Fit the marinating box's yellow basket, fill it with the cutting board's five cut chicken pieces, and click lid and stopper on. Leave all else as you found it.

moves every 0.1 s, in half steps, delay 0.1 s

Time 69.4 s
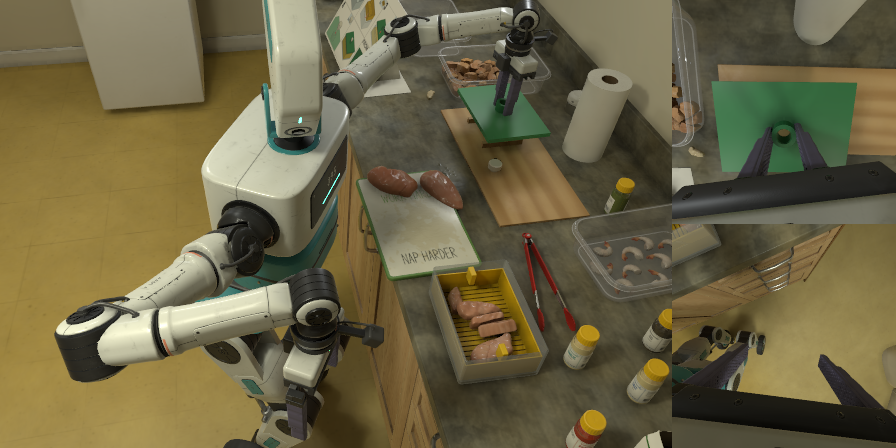C545 R495720371500600500466500406128e421667362 L617727590501600500534500406039e545681600

L478490401
L478498401
L478500398
L478500395499502501500
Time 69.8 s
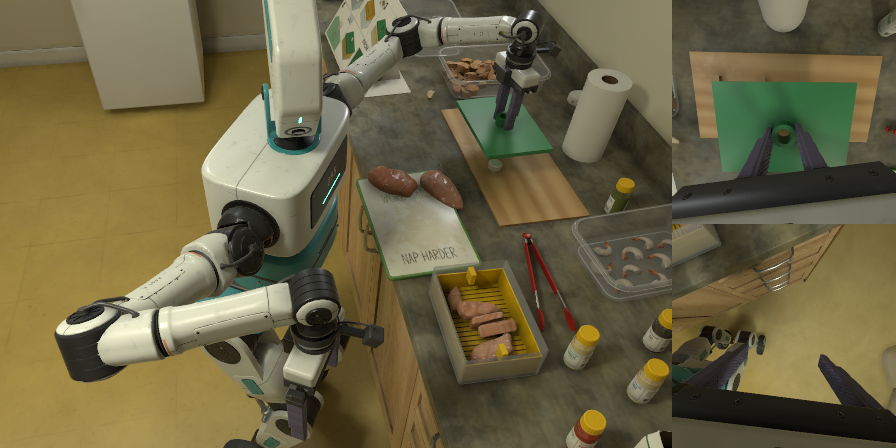C545 R495720371500600500466500406128e421667362 L612725569501600501534500406039e546680599

L476500397
L478500398e526482472
L479500400e527480468
L478500398e527480465
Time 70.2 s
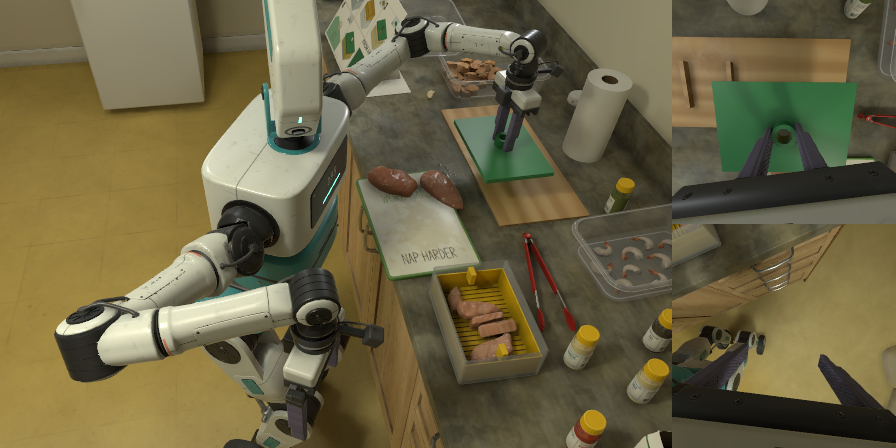C545 R495720371500600500466500406128e421667362 L607725546500600501533501406039e551677594

L478500398e530482459
L476500399e531478452
L476500399
L479498400
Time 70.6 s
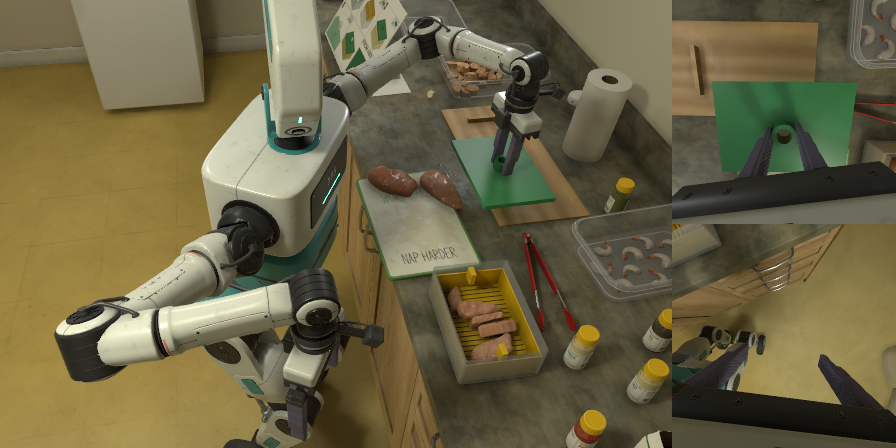C545 R495720371500600500466500406128e421667362 L602725524500600501533501406039e558672584

L479500400497502500500
L478500398
L476498399
L478498401e523480424
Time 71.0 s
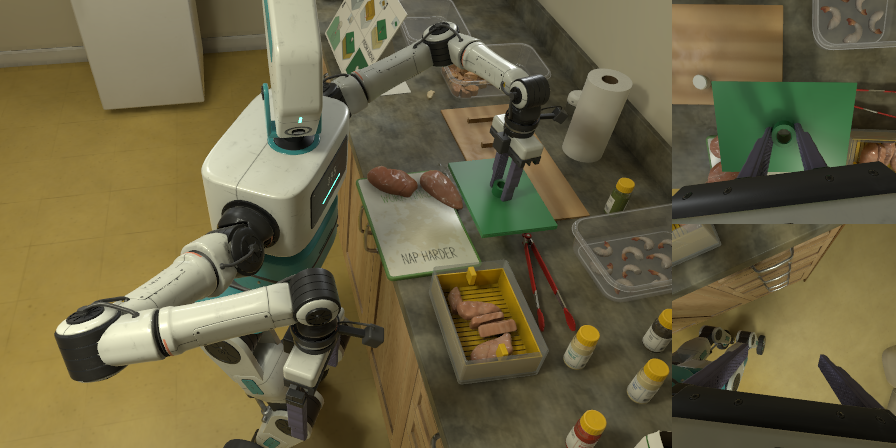C545 R495720371500600500466500406128e421667362 L597725502500600500533500405039e565669571

L479500400500502500500e519482419
L479500400e514484415
L476498399
L478498401
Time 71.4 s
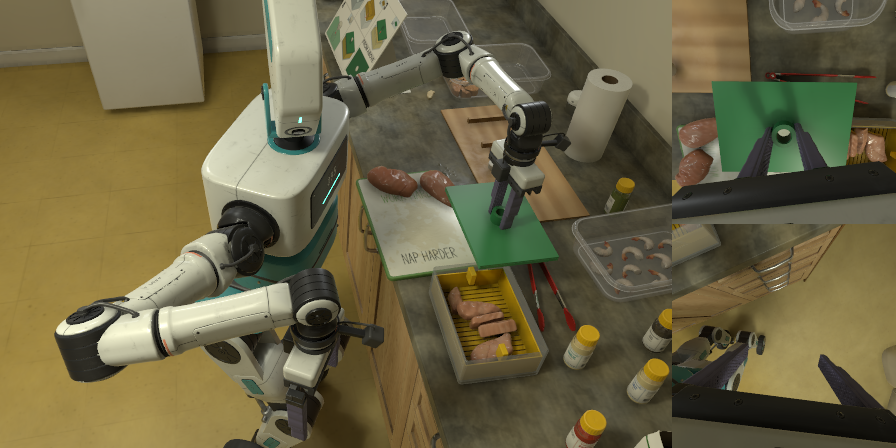C545 R495720371500600500466500406128e421667362 L593725479500600501532501405039e569665552

L479500400
L479500400
L479498402
L479498408
